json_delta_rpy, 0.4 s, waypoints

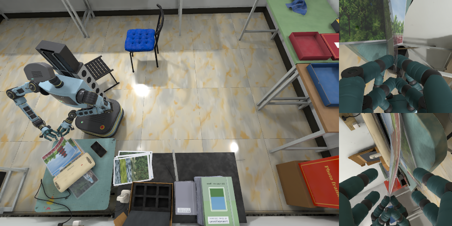R 390 -160 58, 38 90 -19, -42 -1 -91, 46, tips 18 -31 131, 19 31 131, -19 31 131, -19 -31 131. L 348 -92 91, 84 -35 -42, 39 -16 91, 0, tips 19 4 132, 19 -9 131, -19 -5 132, -19 5 132. Base. Camera 517 1009 1462, -41 -13 -90, -26 97 -2

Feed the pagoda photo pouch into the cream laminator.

{"right": {"position": {"x": 18.5, "y": 31.8, "z": -1.9}, "rotation": {"roll": 0.2, "pitch": 0.9, "yaw": 0.0}, "grip": 0.18, "thumb": {"thumb_x": 0.0, "thumb_y": 9.6, "thumb_z": -2.0}, "index": {"index_x": 0.0, "index_y": -13.7, "index_z": -2.6}, "middle": {"middle_x": 0.0, "middle_y": -13.7, "middle_z": -2.6}, "ring": {"ring_x": 0.0, "ring_y": 13.1, "ring_z": -2.5}}, "left": {"position": {"x": -0.1, "y": 0.0, "z": -0.2}, "rotation": {"roll": 0.0, "pitch": -0.1, "yaw": 0.1}, "thumb": {"thumb_x": 0.1, "thumb_y": -28.1, "thumb_z": -18.6}, "index": {"index_x": 0.0, "index_y": 36.8, "index_z": -26.3}, "middle": {"middle_x": 0.0, "middle_y": 37.3, "middle_z": -28.7}, "ring": {"ring_x": 0.0, "ring_y": -36.4, "ring_z": -28.6}}, "base": {"forward": 0.1, "left": -0.2, "turn_left": 0.0}}
